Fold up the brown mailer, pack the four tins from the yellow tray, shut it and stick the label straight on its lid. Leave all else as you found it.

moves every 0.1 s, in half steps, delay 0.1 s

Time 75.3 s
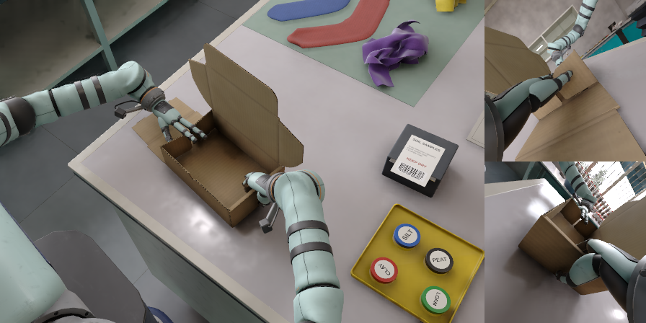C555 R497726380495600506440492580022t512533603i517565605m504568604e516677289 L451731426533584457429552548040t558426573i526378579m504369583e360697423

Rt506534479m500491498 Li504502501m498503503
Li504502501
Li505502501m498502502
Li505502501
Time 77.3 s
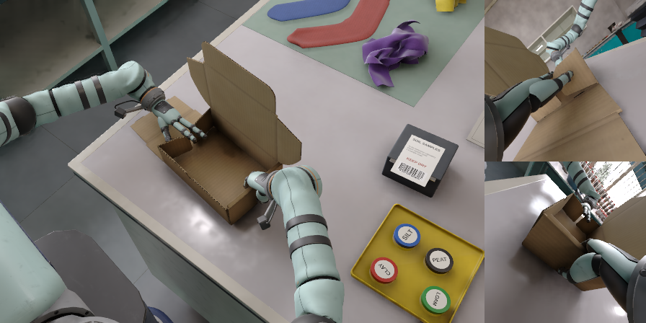C555 R498726381498600503440496580004t512540602i518555603m503557602e517675290 L451732426532584456429552548043t558427574i528376576m504368582e360697423

R492506503499500499500 Lt498498499i500504505m499503504
hold
Li501503504m499504504
Rt506529481i499484494
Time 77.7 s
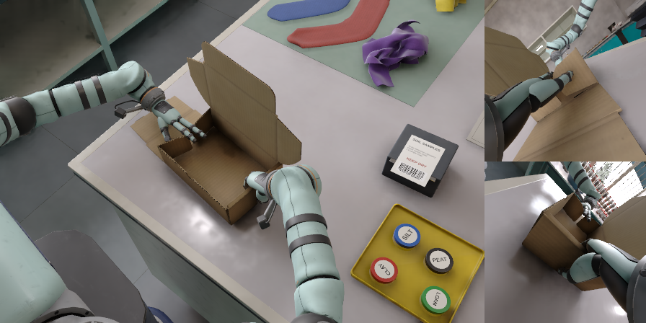C555 R498726381498600503440496580004t512540602i518554603m503557602e517675291 L451732426533584456430552548043t558428573i528377578m505367581e360697423

R492504506500498503500t503515493i499492498m500498500
R490502510504498504500t500499500i501500500m500500501 Lt498497498m498504504
R489498512507500507500i501501500m500501500 Lm498503503
R489496512509500508500t500501499i500503500m500503500 Lt498496498m498503503
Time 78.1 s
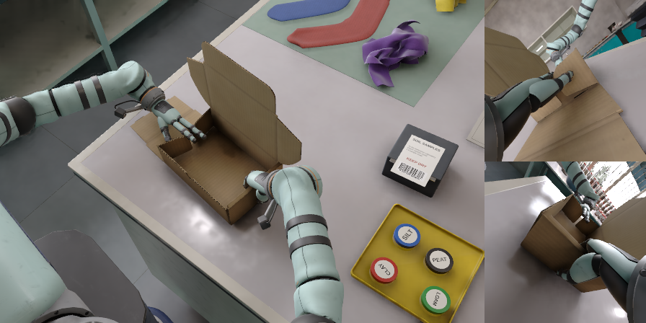C555 R497726381496600506440493580008t512535603i518554603m503557603e516676290 L451731426533584456430553548042t558428574i529377578m506369583e360697423

R489494512503498503500t500503498i500504500m500503499 Lt498496498m497503502
R489492512496498496500t500504498i500504500m500504500 Lm497503502
R490490510494500495500t501491499i500511501m500510501 Lt497497498m497503501
R493488507t502480499i500516502m500516502 Lt498498498m496502500
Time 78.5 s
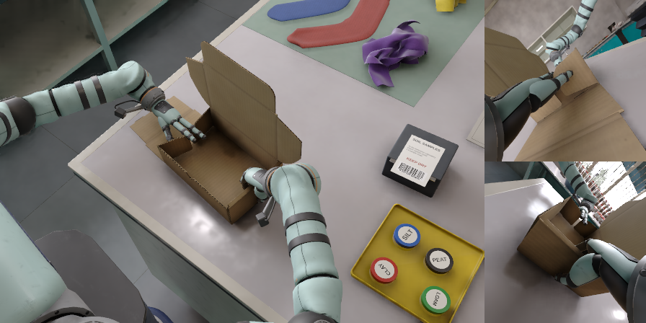C555 R496725383495600506439493579020t510527604i518559603m503561603e516676291 L451731426533584456430553548041t558426573i529377578m506369583e360697423

R494486503t503476499i500515502m500515502 Lt499499498m496501499
R497484500t501483500 Lt498499499
R499488499t500494501i500502500m500502501 Li502505506m498498498
Rt500501501i500498500m500498501
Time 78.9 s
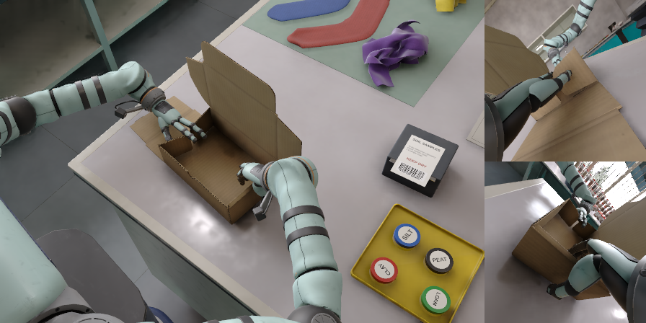C555 R495722384496600505440494579059t513505604i518575606m503577605e517674292 L451732426532584456429552548040t557425572i528376577m503370582e360697423

Ri500497499m500496500 Lt498498500m499499500
Ri500498500m500496500 Lt497498500i503505506
Lt498498500
Lt499499500m499501502
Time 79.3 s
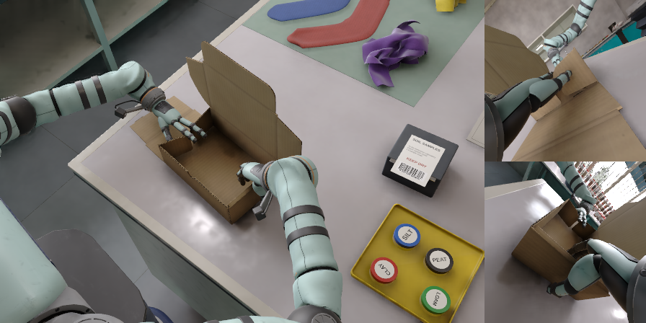C555 R495722384496600505440494579054t513506605i518572605m503573605e517674292 L451732426532584456429552547041t557425572i528376577m504367580e360697423

Li503506506m500501502
R498498496 Lt499500500i503506506m500502503
hold
Lt499500500m499503504
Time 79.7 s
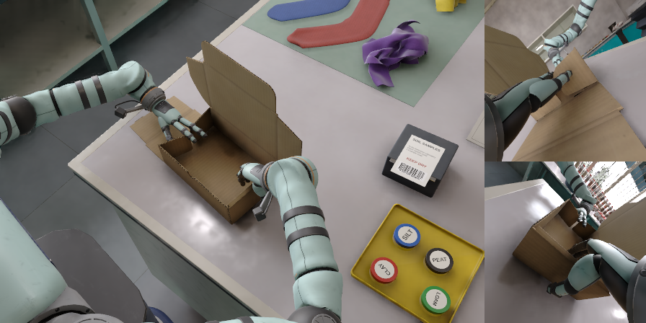C555 R495722384496600505440494579053t513507605i518572606m503573605e517674292 L451732426532584456429552547040t557426572i529379580m505367580e360697423

Lm499503504
Lt499500500i502503503
Li502502503m498502504
Lt499499500
Lt498499500i502502503
hold
Lt499499500m498503505
R499506501499498499500 Lt499498500
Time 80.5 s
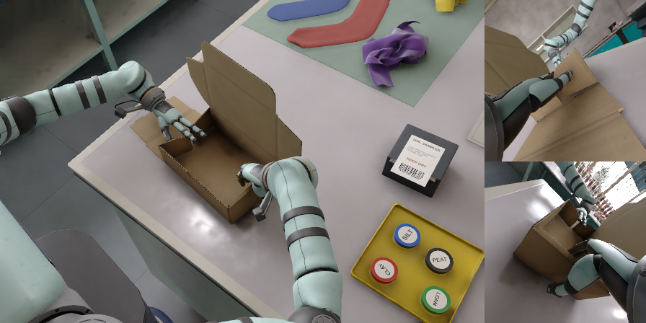C555 R495722384496600505440493579053t513507605i518572606m503573605e517674292 L451732426532584456429552547042t557427573i529377577m505367581e360697423

R499518504496498496500 Li501504505m498504506
R499526504493500496500
R496526504491500495500 L497508497m498504506
R497518503 L492488503504500504500t499499499
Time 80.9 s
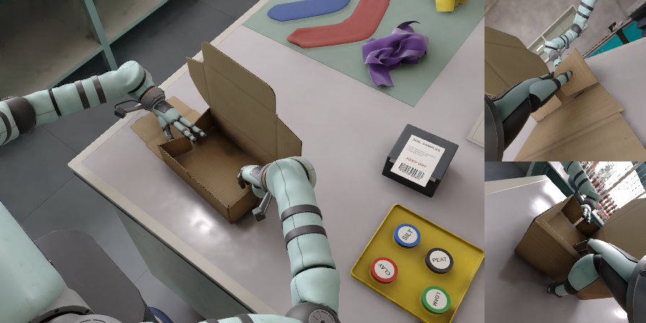C555 R495726384498600502439497579053t513507605i518572606m503573605e516675295 L451732426533584456429552547041t557426573i529377578m505368582e360697423

L485460510506498505500
R500508500 L475446523509496505500t501501500i501503503
Ri499500500m500501501 L464446538513494504500i499499499m500498497
L458454548514492505500i499497496m501496495
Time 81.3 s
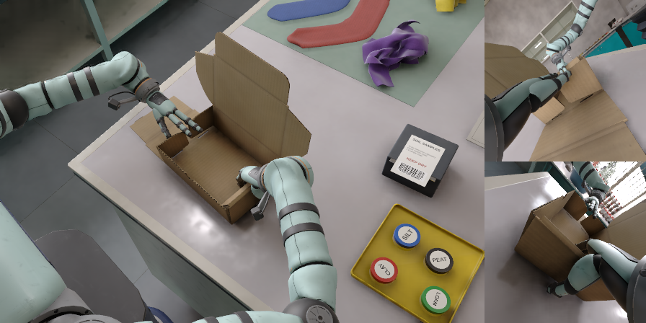C555 R495728385499600501439499579053t513507605i518572605m503571605e515676296 L448725429531586460427548548036t556425572i530381582m503373588e355693426

R499508499497500497500 L455460551516492507500m501496494e461454518
L467472535511494505500m501496495
Rt499500500m500502501 L488488513
Ri499501500
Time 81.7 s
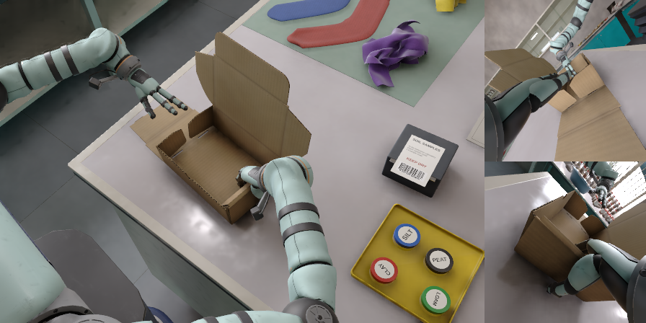C555 R495728385499600501439499579052t513507605i518571605m503571605e515676296 L439716439530591472422540549038t557426573i529380581m504370585e347684429

L500498500
Rt500500499m500503501
Ri499501500 Lt502505503i498500500m500502503
Lt505524516i493508509m499526520
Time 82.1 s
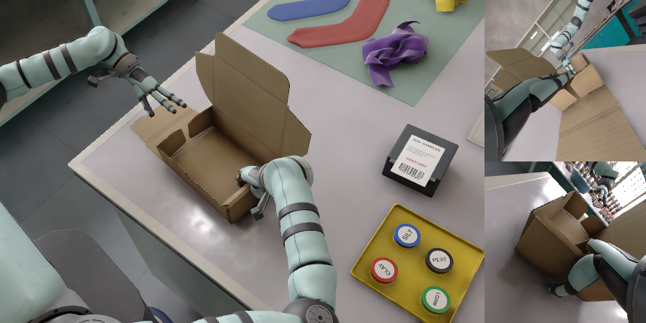C555 R495728385499600501439499579052t512507604i518572605m503571605e515676296 L439716440529591472422540549039t557426573i529380582m504368582e347684429

Lt492552529i488520517m499569519
Rm501504501 Lt462572528i488526518m500587486
Rt500500501m501504502 Lt457560516i491522512m502564460
Ri499501500 Lt465537502
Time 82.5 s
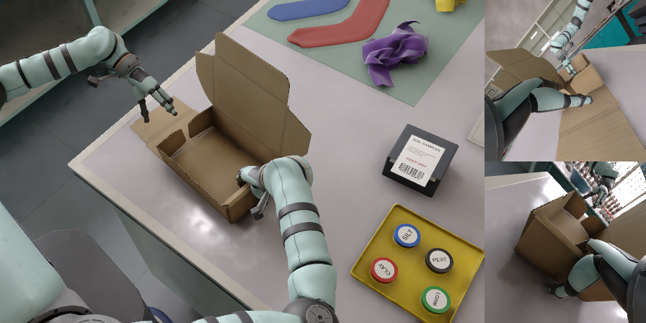C555 R495728385499600501439499579053t512506604i518572605m503571605e515675296 L439716440529591472422540549045t540485605i516403601m504451590e347684429

Lt483517497
Rt501501500m500505502 Lt491507498m500501495
Lm500500498
hold
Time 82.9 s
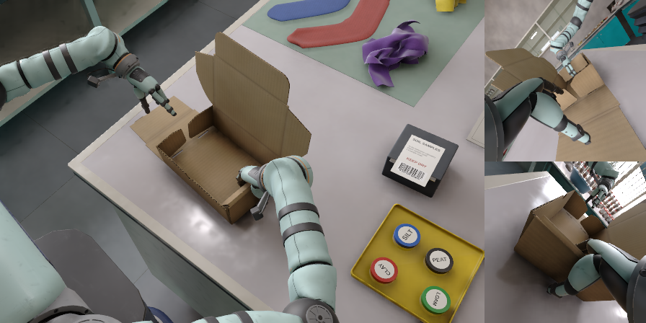C555 R495728385499600501439499579053t513506605i517573605m504571605e515676296 L439716440529591472422540549060t514510603i513411604m505464564e347684429

Ri501500500m500506502 Lm500500499
hold
Ri501499500 Li502500500m499499509
Li503500500m499488529
Rm499507502 Li504500500m498469539
Lm499452531
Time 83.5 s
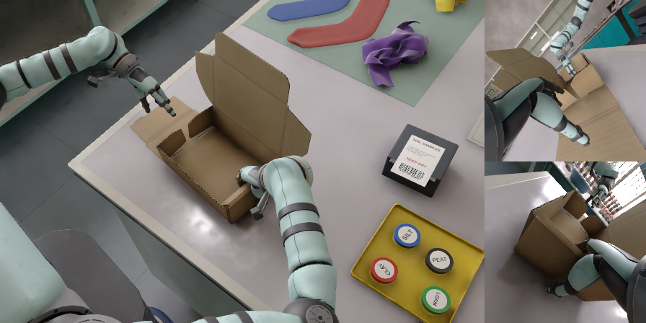C555 R495728385499600501439499579053t513507604i518573605m504571605e515675296 L439716440529591472422540549063t513510603i515411604m504459584e347684429

Ri500498501 Lm499463514
Lm500478501
Rt499500500i500498500 Lm500489499
Rm499508502
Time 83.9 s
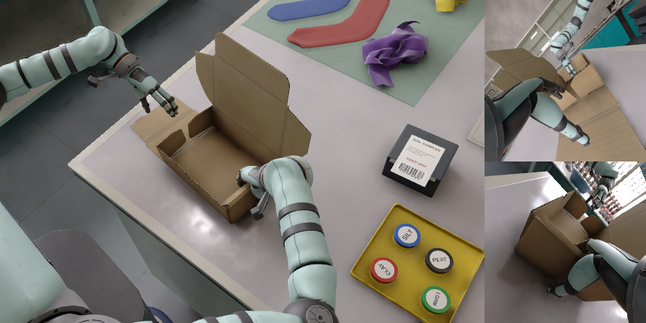C555 R495727385499600501439499579053t513507604i518573606m504571605e515675296 L439716440529591472422540549081t513510603i517411604m503415605e347684429

L504478493504498501500t500495501i501511501m500507500
L512442484514496505500t500490501i501516502m500512500
L525428471519494509500t500487501i500516501m500512500
Rm499509502 L537442458516496509500t500488500i500513500m500512500
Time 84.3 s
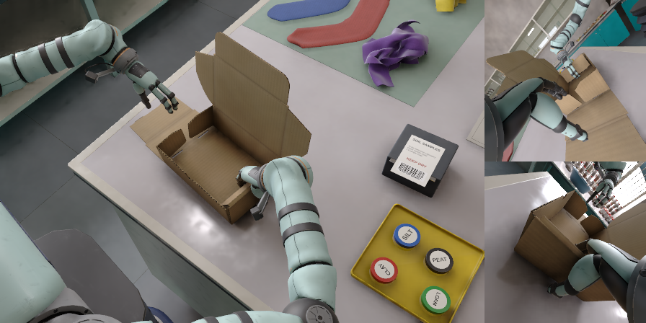C555 R495727385499600501439499579052t512507604i518572605m504571605e515675296 L440708438527594479420534550068t513503605i518424605m503421605e346681431

Rt500499501i499498500 L548462446512498511500t500489500i500511500m500512500
L555476439510498512500t500488500i500511500m500512500
Rt501500500m499509501 L559488434510498512500t500488500i500505500m500511500
Rt501500500i500498500m500504501 L560498433510500512500t500490500i500504500m500505500
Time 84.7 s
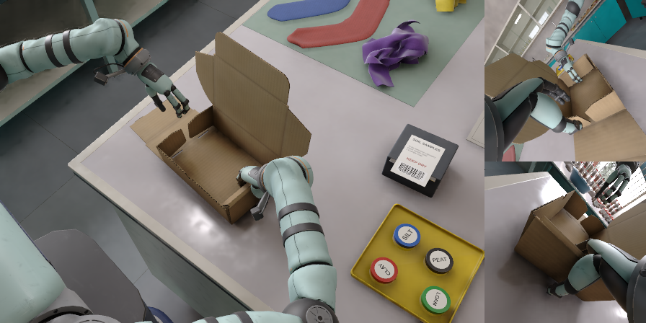C555 R495727385499600501439499579054t512505605i517572605m503571605e515676296 L451702426518598489416521550039t513489605i518438605m503435605e352673434

Rt501509500i500494500m500498500 L556510437507500512500t500497500m500504500
Rt501517498i500488499m500494499 L548526443507500512500t500497500i500502500
Rt500518498i500487499m500493499 L537542455509500511500t500497499i500503499m500502499
Rt499508499m500493500 L530558465507500510500t500498500i500501500m500501500
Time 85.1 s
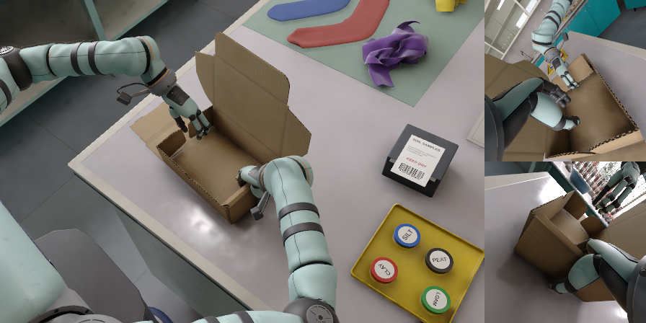C555 R495728385499600501439498579042t513516604i517571605m504569604e515676296 L463706413508600496415509551029t513482605i518441605m503440605e367673435

Rt499501500i500490499 L523572475506500508500t500496500i500503500m500502500
Rt499498500i500492500m500497500 L516584482506500508500t501491498i500506499m500503499
Rt499497500i500495500 L508572488504500507500t500501500i500499500m500499500
Rt499496500i500497500m500498500 L503540494t500503500m500499500
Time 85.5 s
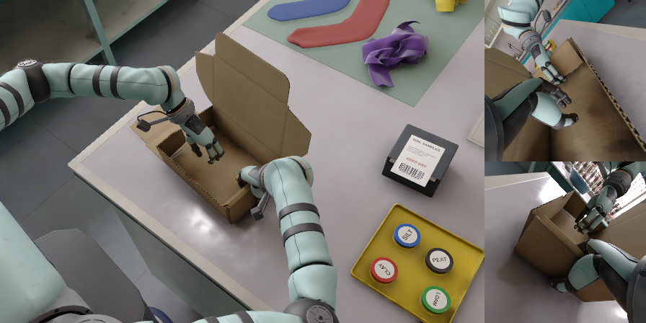C555 R495728385499600501439498579040t512515604i517568605m504567605e515676296 L468723408500600500414500552019t513476604i518446605m503443605e376679432

L500520497501500501500
Rt500497500i500498500m500499500 L499514501
L499508501
Rt500498500
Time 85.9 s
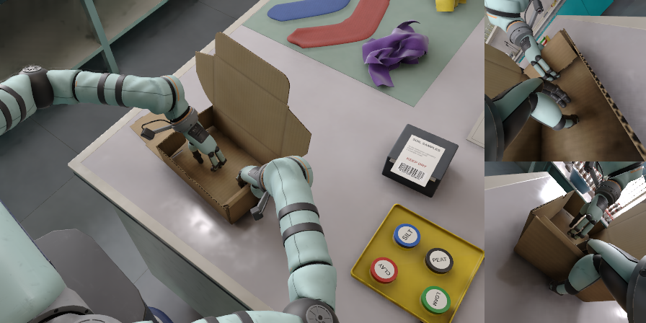C555 R495728385499600501439499579044t512511604i517568605m503567605e515676296 L468728407500600501415499552025t513480604i518442605m503441605e377682430

hold
Ri501498500 Li500499501
Lt500501501i500498501m500499501
R503500500499496499500t501509500i500492500m500496500
R506488500500492500500t502524496i500483498m500491499
R510476501501490501500t504536489i499473494m500486497 Lt499501500
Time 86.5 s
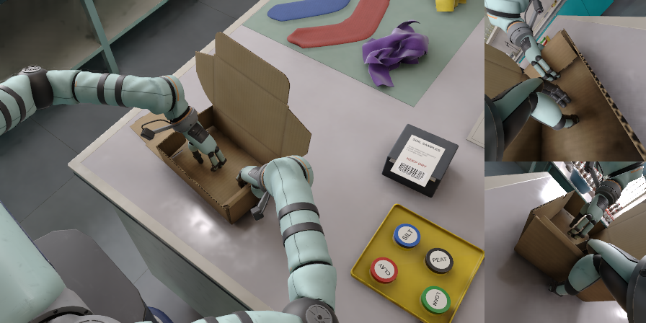C555 R495728385499600501438499578044t512511604i518568605m503567605e515676296 L468728407500600500415500552025t513480605i518442605m503441605e377682430

R511464502501490501500t503532488i499473492m500485496 L497508500
R506464503500492500500t503531486i499472489m501481494 L496512499i500497501
R501480501496496496500t503529486i500475490m501484496
R500488500493498493500t502530485i497476489m500485495 Li500495501
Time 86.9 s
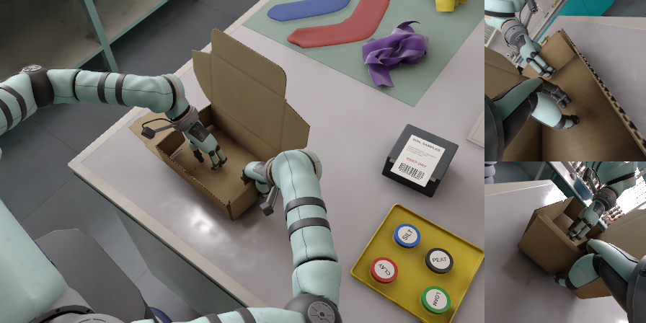C555 R497723385498600501432498574015t514528602i519554604m504556603e516674297 L468727408500600500414500552025t512481605i518443605m503443605e377682430

R500490500493500493500t502532483i496477489m500486495
R501492499491500492500t502533482i498476489m500485494
R501492499491500492500t503534481 Li500495502m500498501
R503492500491500492500
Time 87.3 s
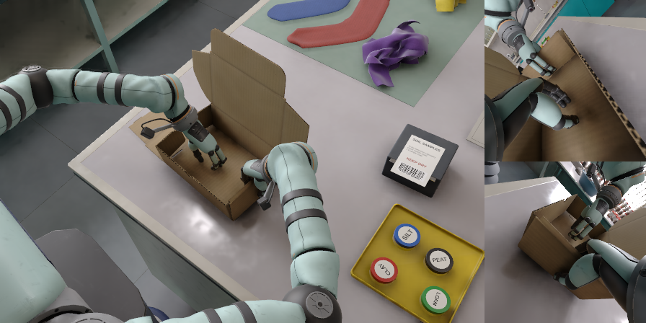C555 R497723385503600495432506573012t514528603i517552604m504553604e516671300 L468727408501600500414501552026t512481605i518442605m503442605e377682430

R504492498491500492500 Lm501498501
R503492497493502493500
R504492496 Li501495501
Lm500499500
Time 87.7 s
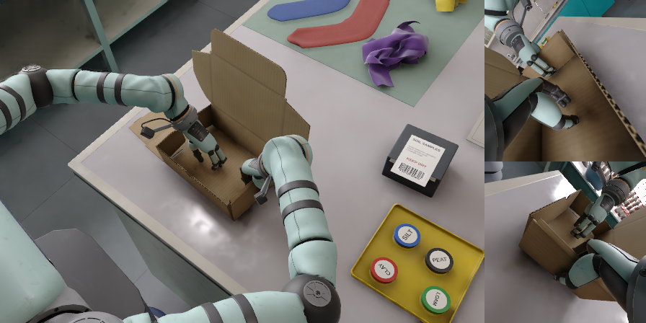C555 R497723385508599490432513573012t513528603i517551604m503552604e515669302 L468727408501600500414501552027t512481605i517442606m504441606e377682430

R504492496
R504494496
R505494494
R505492494499500499500 Lm499501500
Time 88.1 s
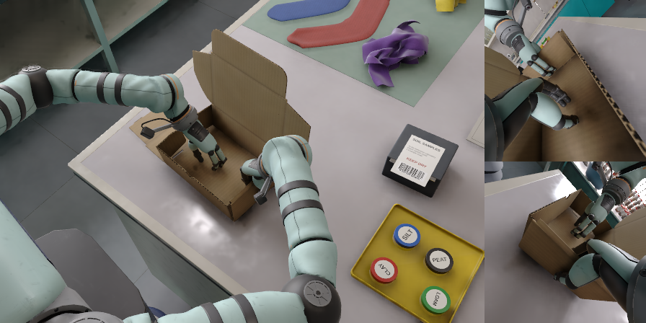C555 R497724385509599490432513573011t513528603i517551604m503552604e516669302 L468727408501600500414501552028t512481605i518440605m504440605e377682430

hold
R506494497 Li500498501
R507494496t503533481 Lm500501500
R505494494
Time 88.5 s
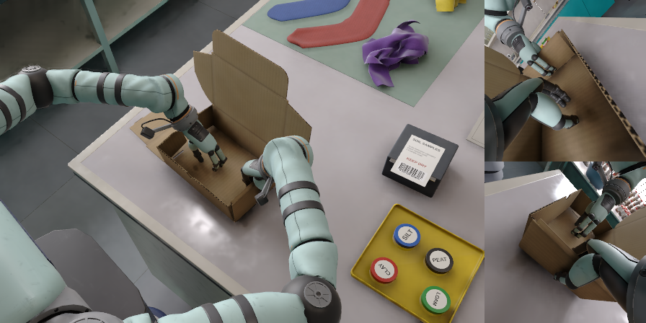C555 R498724385509599490432513572011t513528603i517551604m503552604e516669302 L468727408501600500414501552028t512481605i518439606m503441605e377682430

Li501500500
R505494494 Li501501500
hold
Li500503500
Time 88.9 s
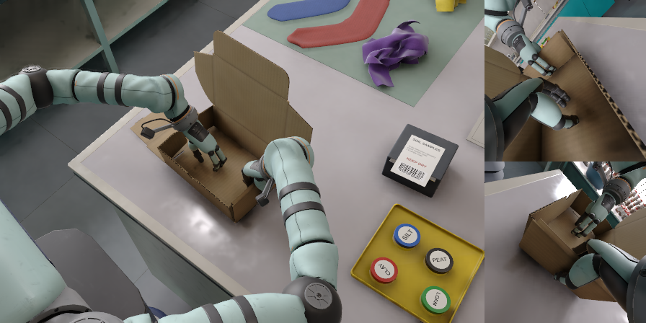C555 R498724384509599490432513572011t513528603i517551604m503552604e516669301 L468727407501600500414501552029t512481605i518437606m503441605e377682430

R504492496 Lt501500500i500504500
Li500505500
hold
Li500506500
Rt502533481m501485493
Li500507500
R504494496 Li499507499
R503498497 Li499508499
R503502497
R503502497 Li500509499
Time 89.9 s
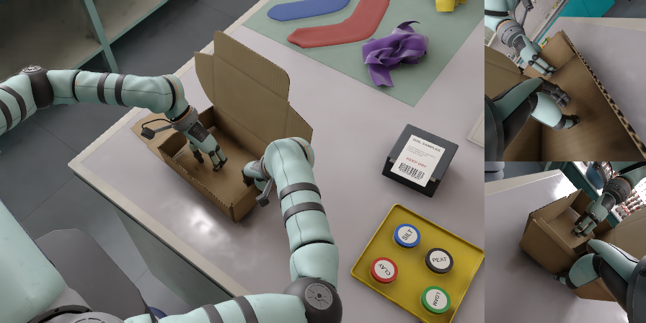C555 R498724384509599490432513572011t513528603i517551604m505552604e516670301 L468727407501600499414501552028t513481605i518439606m503441605e377682430

R501502499
R501502499 Li500509498
R501502499 Li500510498
hold
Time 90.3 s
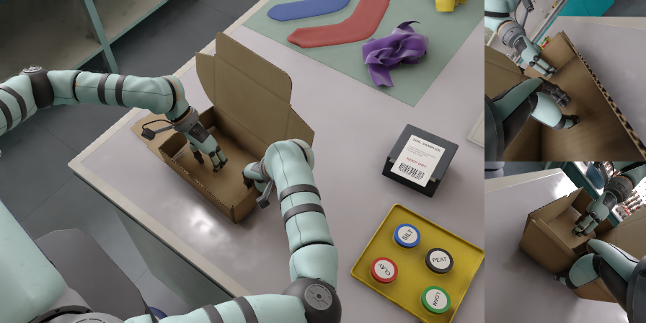C555 R498725384508599490432513572011t513528603i517550604m505552604e515670301 L468727407501600500414501552028t513481605i518439606m503441605e377683430

Li500503499
Lt500501500i500495501
Li500494501
L496484502500494500500t499508500i500489501m501495500
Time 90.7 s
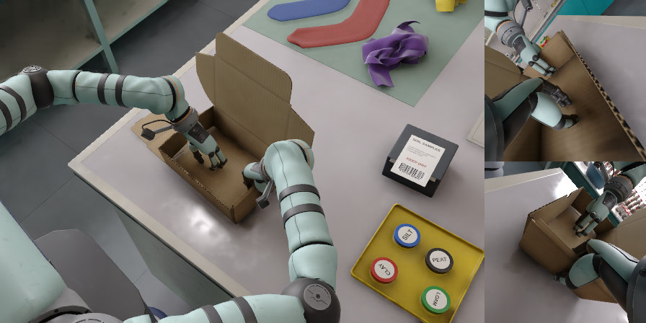C555 R498726384509599490432513572011t513527604i517550604m505551604e515670302 L468728407500600501414500552023t513479604i518447604m503440605e377682430

L496442504499482499500t499515500i500483500m501488500
Rm499487495 L496414504498472496500t500517500i500482500m500484500
L492422503498466496500t500517500i500483500m500483500
L487440505500462494500t501516500i500484500m500484500
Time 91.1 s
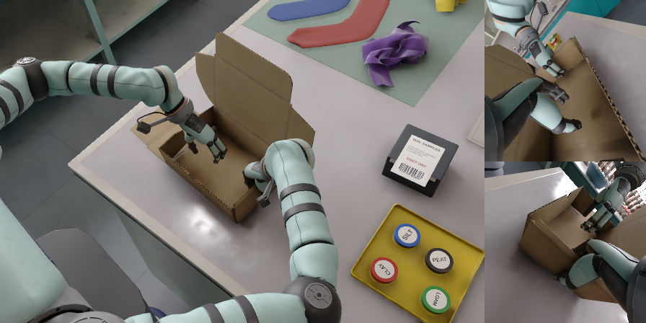C555 R498726384509599490432513572010t512527604i517549604m504551604e515670301 L468717408501600500409501541050t512492604i518430605m504429605e375677433

L485456508500460494500t500514499m500486500
L485468508498458496500i500493499
L483478506498456496500i500497499
L482484508498454496500
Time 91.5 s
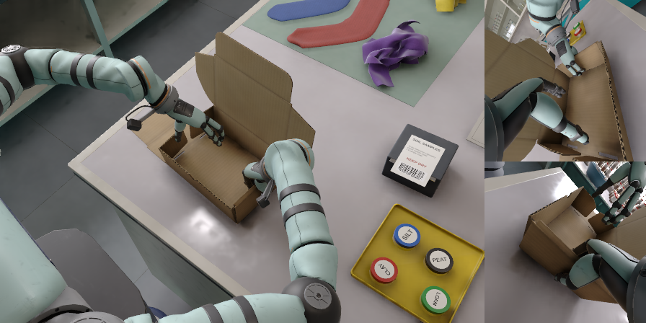C555 R498726384509599490432513572010t511527603i517549604m502551604e515670301 L465707410505600501401505511081t512509604i518413605m504411606e370671435

L480486506501454496500
L480490506501454496500
L482494508500454497500
L482496510501452499500
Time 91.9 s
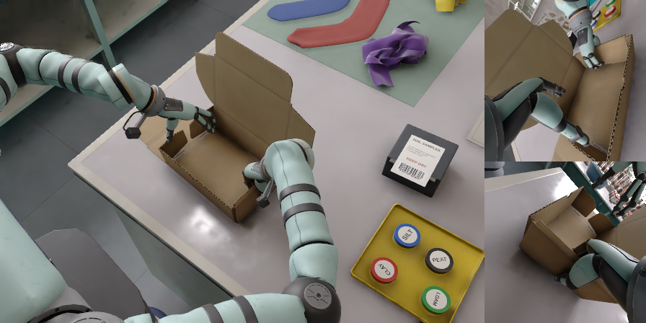C555 R498726384509599490432513572010t511527603i517549604m502551604e515670301 L461705412508600503403509475081t512511603i518412605m504410605e367671436

L482500510501452499500
L483502509501454499500
L483504509501454499500
L483504509501454499500
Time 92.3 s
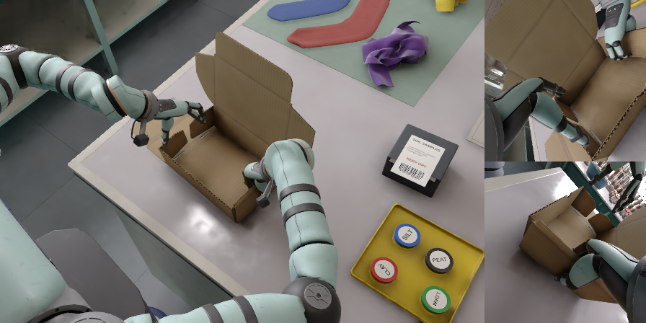C555 R498726384509599490432513572010t511527603i517549604m502551604e515670301 L457705415508599507419511443081t512511603i518412605m504410605e369672435

L482504510503454500500
L488502507503464500500
hold
L497498497501496501500
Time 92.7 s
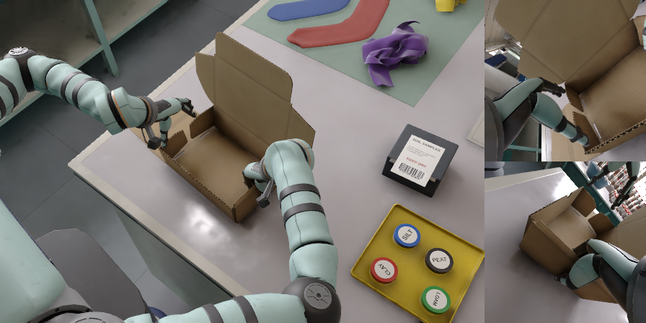C555 R498726384509599490432513572010t511527603i517549604m502551604e515670301 L453706418507599510442513420081t512511603i518412605m504410605e374673434

hold
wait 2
Li500497499
Lt501506498i500492496m500496498
Lt499513493i500485491m500489493
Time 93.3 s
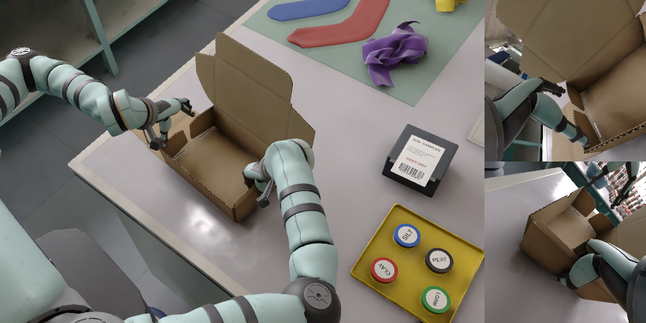C555 R498726384509599490432513572010t511527603i517549604m502551604e515670301 L453706417507599511443513419081t512511603i518412605m504410605e374673434

Lt500517489i500482488m500487491
Lt500514489i500484488m500487491
Lt501508492i500491492m500488492
Li500495494m500492494
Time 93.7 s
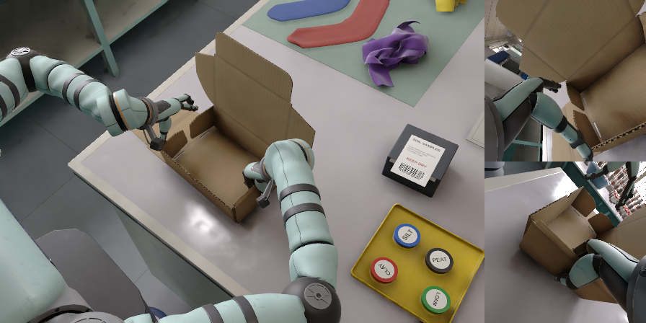C555 R498726384509599490432513572010t511527603i517549604m502551604e515670301 L453706417507599511443513419081t512527593i518394596m504397597e374673434

hold
Lt500501499
L499502499494500492500
L499510499485500481500
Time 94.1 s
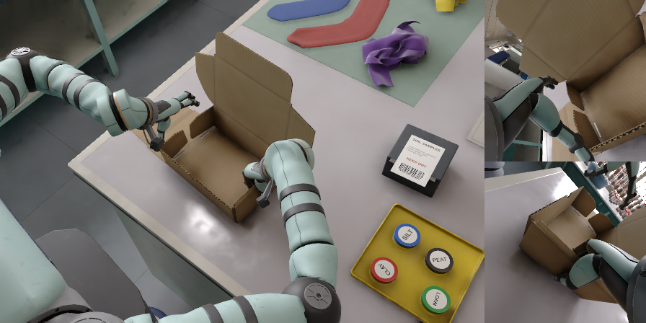C555 R498726384509599490432513572010t511527603i517549604m502551604e515670301 L453706417507599511443513419081t513531589i518390590m504389591e374673434

L499518499479500472500
L499520499479500470500
L499524499481500471500
Ri500480490m502487493 L499532499484498474500
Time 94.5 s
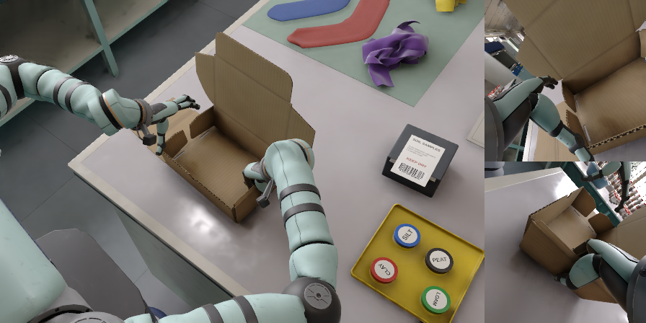C555 R498726384509599490432513572010t511527603i517549604m502551604e515670301 L454710417525597498445512417081t513531589i518389590m504389591e364678433

L499528499490498482500
L499516499494500492500
L501512499
L501512499
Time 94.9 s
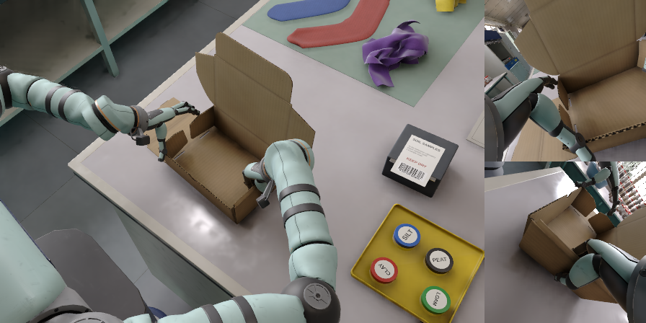C555 R498726384509599490433514573010t512527603i517549604m505550604e515670301 L454715417538592489447511416081t515532589i518389590m504389591e356682431

L501512499t496499500
hold
Lt495499501
Lt494499501
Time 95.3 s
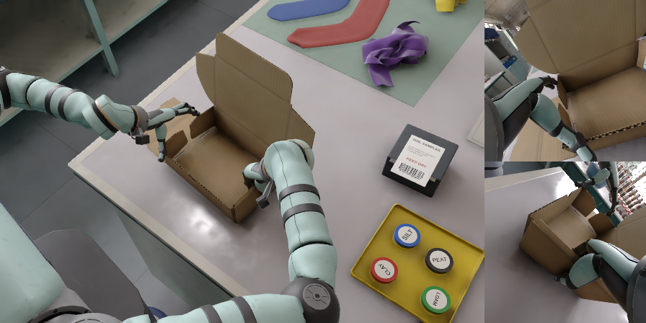C555 R498726384509599490433514573010t512527603i517549604m505550603e515670302 L454715417537592487447510416081t516532588i518389590m504389591e356682431

hold
Rt501519493i500490496m499494498 L501510499503500500500
R499500499t500501500i500499500m500499500 L501508499501500501500t494499501
R497500500t500499500i500501500m500501500 L501506499499498501500
Rt500499500i500501500m501501500 L501502499497498503500t493499501
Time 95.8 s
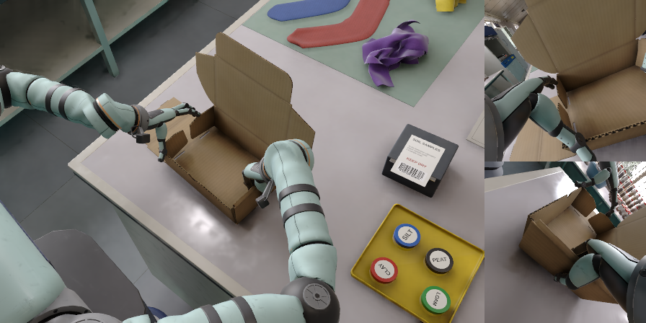C555 R498726384509599490433514573012t512526604i517550604m504551604e515670302 L454715417536592486446508416081t515532588i518389590m504389591e356682432

R499500499t500501499m500501500 L501500499497500503500t493499501i500501500
L501500499494500503500
R497500500 L499498499
Rt501502500i500502501m499502501 Li500502502
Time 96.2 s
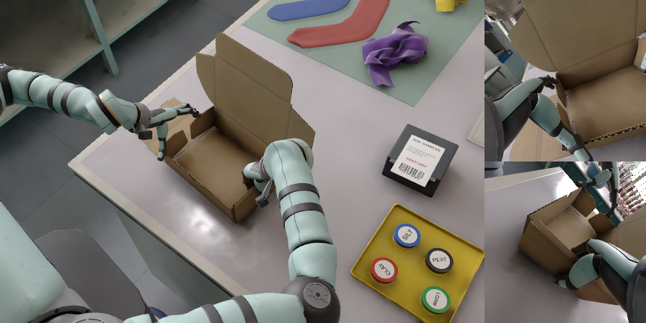C555 R498726384509599489433514573017t512523604i517552604m505553604e515670302 L454715416533592481447502415081t511531589i518389588m504389591e357681432

Rt501508499i500499500m499500501
Rt502515496i500494498m499498499 Lt499500500i499502502
Rt502518495i500490497m500495498 Lt500500499
Rt501513496i500492497 L499500499499500501500t501500500
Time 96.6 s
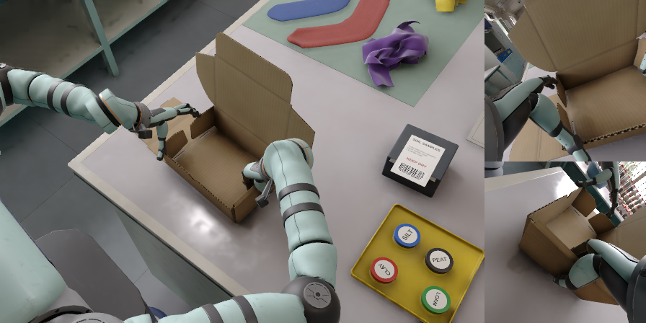C555 R498726384509599489433514573016t512525604i517552605m504554605e515670302 L454715416533592481447502415081t509531590i518389589m504389591e357681432

Rt501508498i500495499 L499500499t503500500i499506505m500504504
Rt500503499i500498499m500500501 Lt503500500i500511508m500510507
Rt500501500i499500500m500501501 Lt503498502i499503502m500501500
Rt499500500i500501500 L499502499t502494505i499505503m500500499
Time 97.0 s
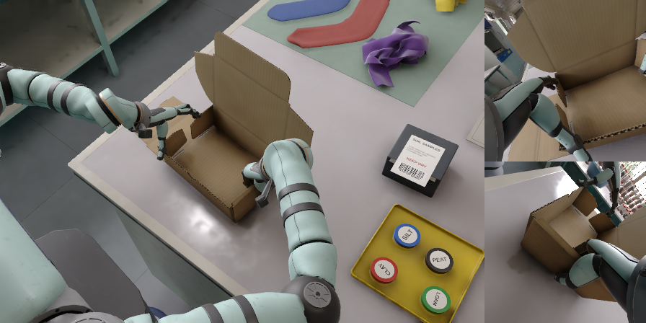C555 R498726384509599489433514573011t512528603i518550604m504552604e515670302 L454715416533592481447502415081t511531589i519390591m504393594e357681432

Rt500499500m500501500 Lt501492506i498506503m500499499
Ri500501500 Lt500494504i498505503
L499502499
Ri500499500
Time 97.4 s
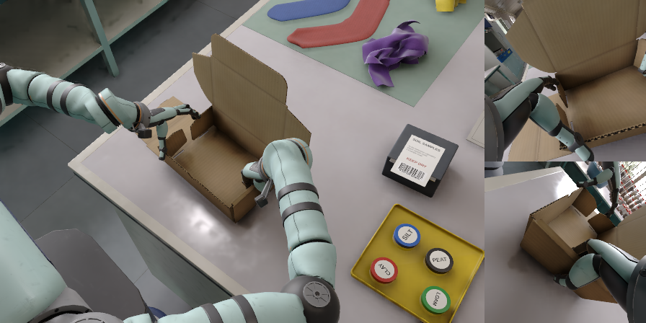C555 R498726385509599489433514572015t512526604i518553605m504553605e515670302 L454715416533592481447502415081t513528592i519392592m504394594e357681432

Rt500503500i500496500m500498500
Rt500506499i500494499m500497499 L499502499
Rt500505499i500496499
Rt500503499i500498499m500498499
